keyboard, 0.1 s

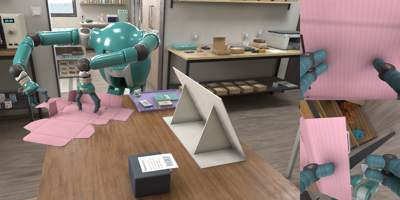R -591 546 1240, 59 79 -17, -76 62 21, 42, tips 0 -30 130, 12 29 130, -12 29 130. L -319 526 1155, 1 100 -1, -97 1 25, 73, tips 0 46 146, 12 -44 146, -12 -44 146. Base. Camera 545, 1 38 93, 100 -2 0

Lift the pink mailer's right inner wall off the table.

R> d2 f1 s3 k1 l4 x1 L> x1
